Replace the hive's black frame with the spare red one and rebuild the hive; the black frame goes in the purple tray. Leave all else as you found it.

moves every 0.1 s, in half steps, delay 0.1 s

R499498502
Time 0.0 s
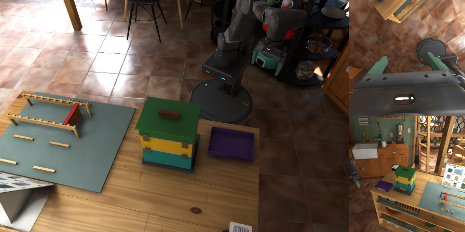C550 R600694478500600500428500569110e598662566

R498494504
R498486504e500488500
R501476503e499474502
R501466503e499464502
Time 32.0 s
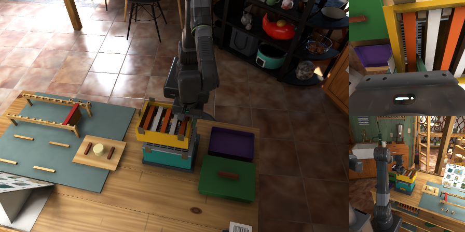C550 R507704409501600500403501522039e518604493

R409484558
R408492559
R410500560
R410506560
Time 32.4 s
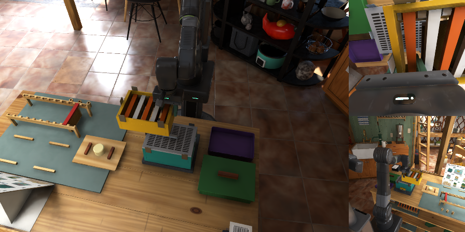C550 R487701422502600500403502522039e513601501

R410512560
R411518559
R414528556
R417540555
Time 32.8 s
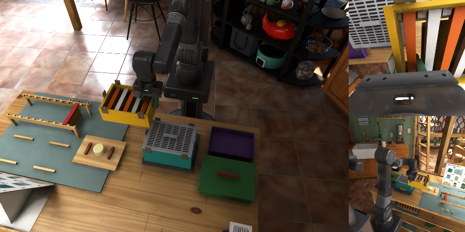C550 R467705434502600500403502522039e508601503

R424552550
R430564546
R443576539
R454586531
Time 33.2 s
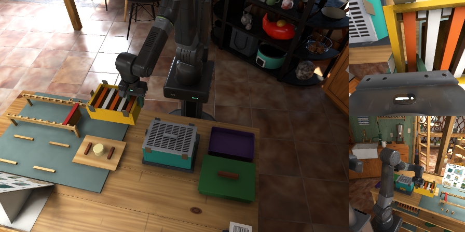C550 R451719445502600500403502522039e499604497

R467594522501500507500
R478594514
R492576507
R498556504
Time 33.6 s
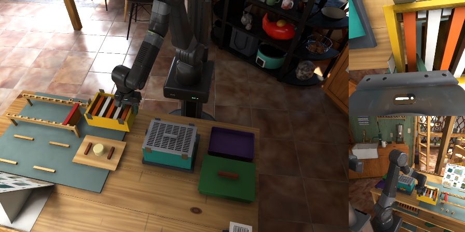C550 R445739449501600501402500522039e489610486

R501536503
R501522503
R502508501
hold
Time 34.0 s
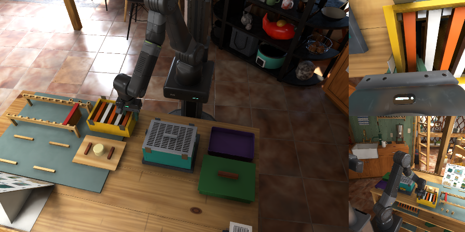C550 R444747449500600500402499522039e487613483

hold
hold
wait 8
R502502501500500500510
R502502501500500500504
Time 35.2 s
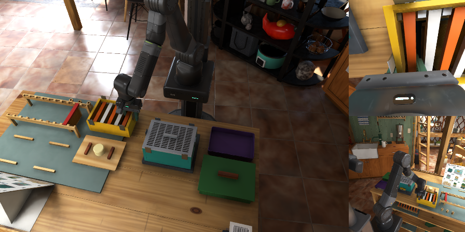C550 R444747449500600500402500522039e487613483

hold
hold
hold
hold
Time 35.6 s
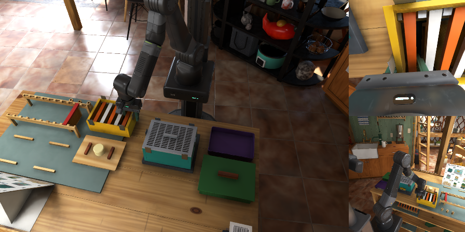C550 R444747449500600500402500522043e487613482

R501490503
R501460503
R502428501
R504406502
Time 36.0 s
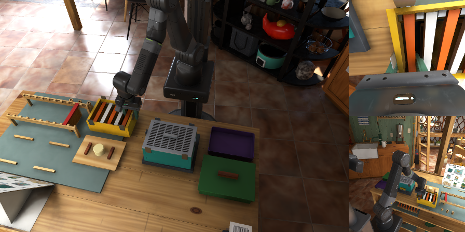C550 R444736449499600500402499522043e490609488

R504404502
R505418498
R513436487
R537448467
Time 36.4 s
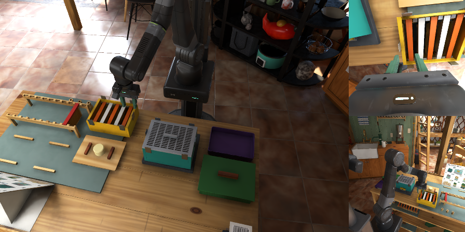C550 R446721448499600500402499522043e498604498

R557454448
R570458434
R575464430
R576468428
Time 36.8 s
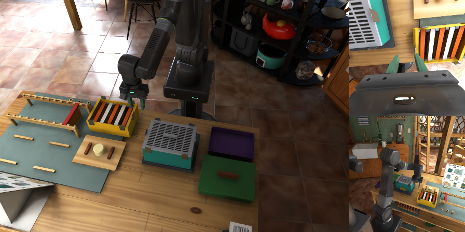C550 R462710432499600500402499522043e505603498

R576470428
R577472429
R577474429
R576474428
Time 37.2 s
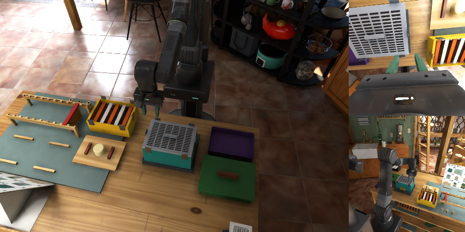C550 R477705418499600500402499522043e510604493

R574478432499500497500
R566488439
R550500453
R528516476
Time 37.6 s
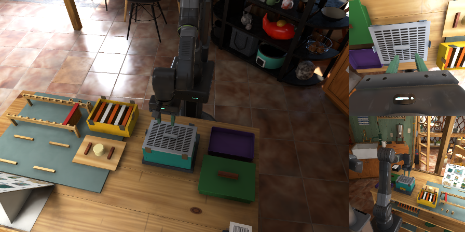C550 R492703403500600500402500522043e514606486

R511524492
R502518501
R501510503
hold
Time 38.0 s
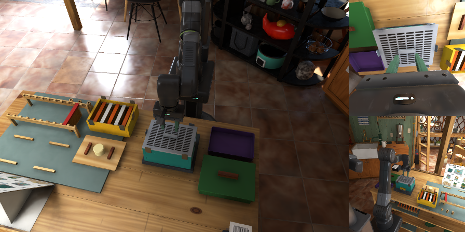C550 R492707403500600500402500522043e514607483

hold
hold
R499498502500500500531
hold
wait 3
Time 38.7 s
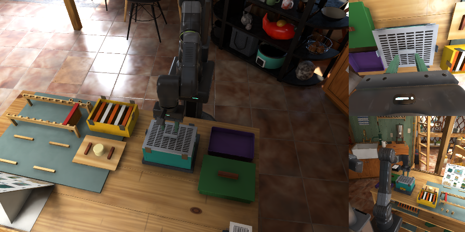C550 R492707403500600500402500522060e514608483

hold
R501508503
R503536504
R503558504
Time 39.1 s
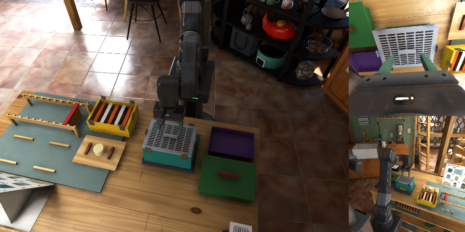C550 R492710403500600500402500522074e514608482

R501554503
R500536504
R500516504
hold
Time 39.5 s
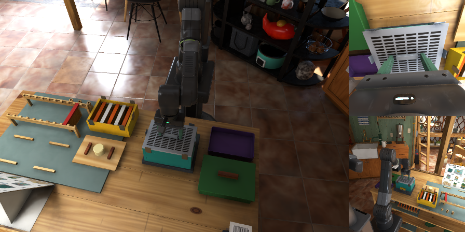C550 R492719403500600500402500522074e514610478

hold
R501500503500500500460
R499500502500500500460
R499498502500500500460
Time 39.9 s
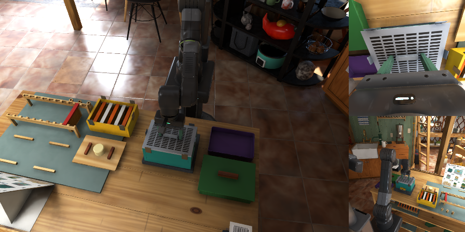C550 R492719403500600500402500522073e514610478

hold
R501498503500500500460
R501498503500500500490
R501492503500500500490
R501472503500500500490
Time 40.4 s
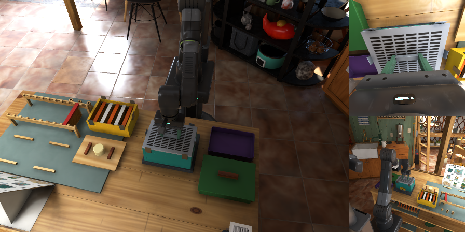C550 R492719403500600501402500522059e514610478

R500452500
R499444497
R497450487
R491462460
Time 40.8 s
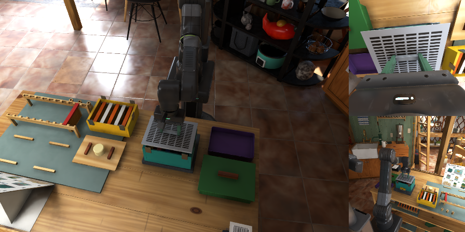C550 R492709403500600500402500522059e514608482

R484474432
R479484412
R477490402
R476498399
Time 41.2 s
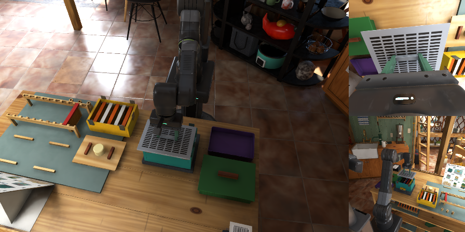C550 R488704383500600501402500522059e512617467

R477508402497500501500
R478526409
R481548417
R484570432
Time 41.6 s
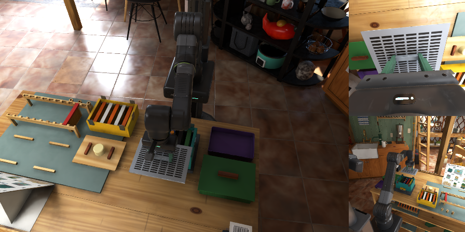C550 R484708365500600501402500522059e509632449

R488584447
R491594464
R494600477
R495600487
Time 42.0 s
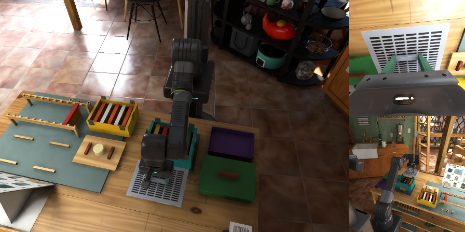C550 R481728353500600501402500522059e507647438

R499592493
R499572497
R499550502
R500532504
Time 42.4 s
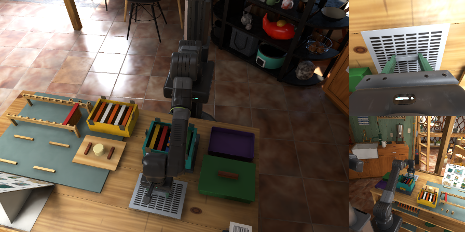C550 R481747351500600500402500522059e507654434

R501520503
hold
hold
hold
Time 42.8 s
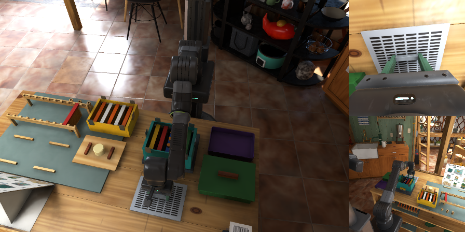C550 R481751352500600500402500522059e507655433

R501500503500500500515
hold
hold
hold
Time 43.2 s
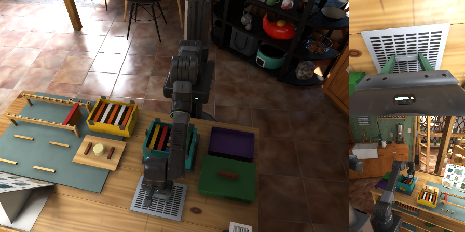C550 R481751352500600500402500522074e507656433

R499496502
R499474502
R501444503
R505416512
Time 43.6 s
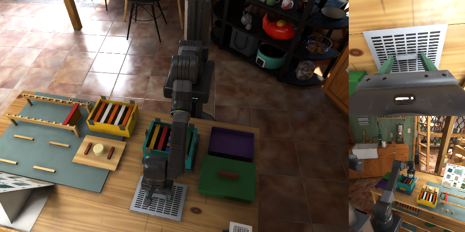C550 R481745352500600500403500522074e507653434

R508402524
R514402540
R522412555
R529424568
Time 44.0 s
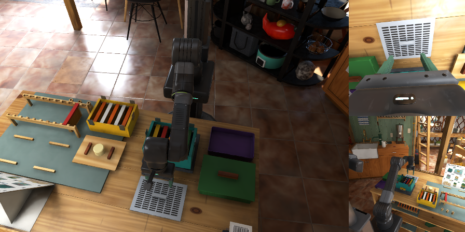C550 R484725360500600500403500522074e509638445

R533434579
R535446587
R536456594
R537464596
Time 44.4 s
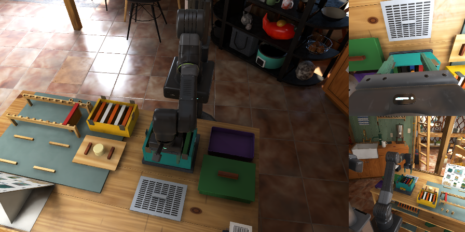C550 R493712381500600500403500522074e513620462

R539472597
R535484591
R532496580
R523514554
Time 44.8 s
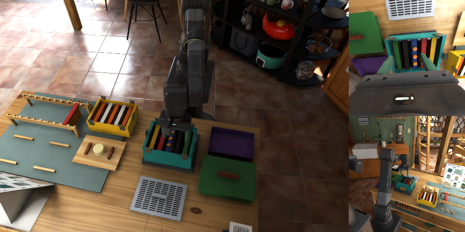C550 R499709398500600500402500522074e517609479

R510530525
R503530508
R501518503
hold
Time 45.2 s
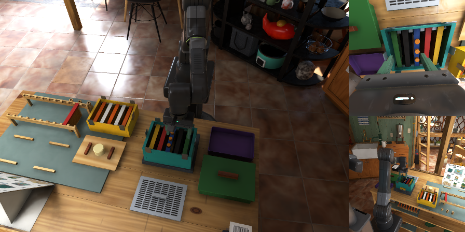C550 R501715401500600500403500522074e517609479

hold
R499498502500500500460
R499500502500500500460
R499500502500500500460
hold
R501498503498500499460
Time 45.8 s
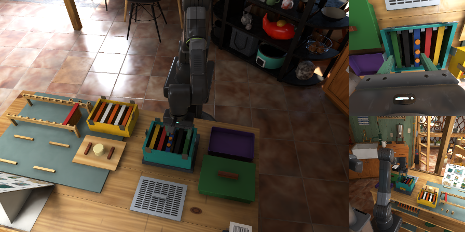C550 R501715401500600500403500522055e517610479

R501498503498500499480
R500498504500500500500
hold
hold
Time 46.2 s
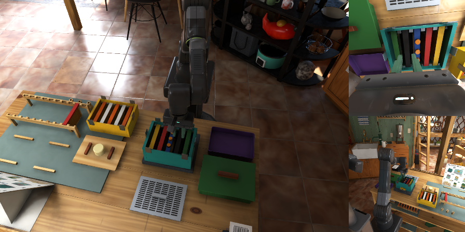C550 R501715401500600500403500522025e517609479

R499514502
R499538502
R501550503
R501548503
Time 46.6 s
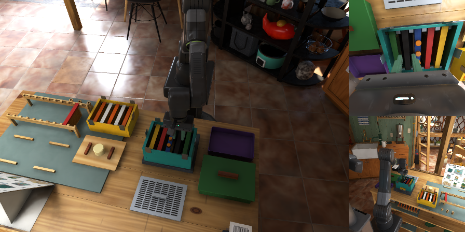C550 R501722401500600500403500522025e517611476

R501540503
R499528502
R499516502
hold
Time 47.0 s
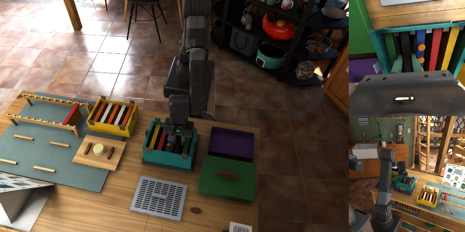C550 R501729401500600500403500522025e517613472

hold
R501498503500500500475
hold
hold
hold
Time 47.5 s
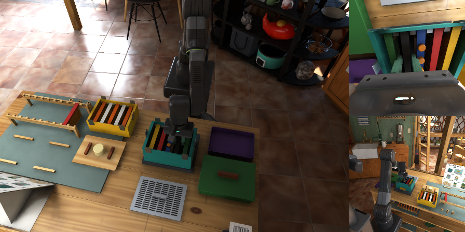C550 R501729401500600500403500522018e517613472

R499498502
R499482502
R499460502
R499432502
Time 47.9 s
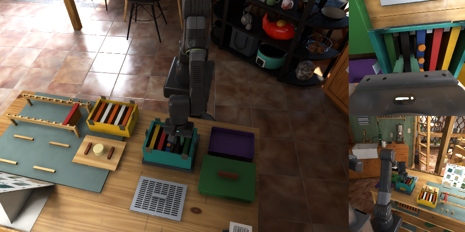C550 R501725401500600500403500522017e517612474

R499412502
R501408503499498502500
R499414502498492504500
R502424501496482507500
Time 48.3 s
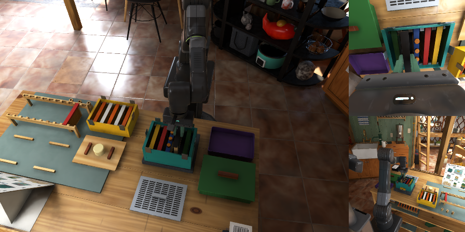C550 R501708401499600499402499521017e518607484

R508434502494474508500
R525446503493468510500
R543460508492466512500
R556478510492466512500
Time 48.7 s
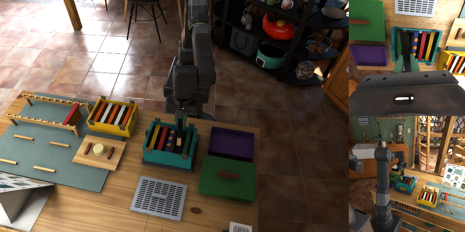C550 R506694401492599493400492497017e520604492

R560488510492468512500
R560498510492468512500
R560502510492466512500
R563506509492466512500
